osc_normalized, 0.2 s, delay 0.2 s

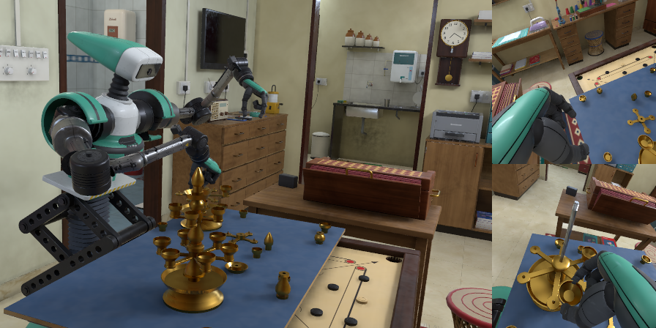R 389 18 191, -34 12 -93, 33 94 0, 21, tips 15 22 124, 15 72 125, 7 45 63, -10 42 56, -22 41 51. L 462 301 412, 0 -36 -93, -100 0 -1, 29, tips 14 -16 125, 15 -77 125, 7 -43 74, -10 -41 66, -22 -39 59. Base. Camera 1075 -1380 581, -34 92 -20, 93 36 6

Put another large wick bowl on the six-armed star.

[-0.088, -0.010, -0.018, 0.009, 0.010, 0.003, 0.88, 0.000, 0.000, 0.000, 0.000, 0.000, 0.000, 0.000, 0.000, 0.000, 0.000, 0.000, 0.000, 0.000, 0.000, 0.000, 0.000, 0.000, 0.000, 0.000, 0.000, 0.000, 0.40, 0.000, 0.000, 0.000, 0.000, 0.000, 0.000, 0.000, 0.000, 0.000, 0.000, 0.000, 0.000, 0.000, 0.000, 0.000, 0.000, 0.000, 0.000]
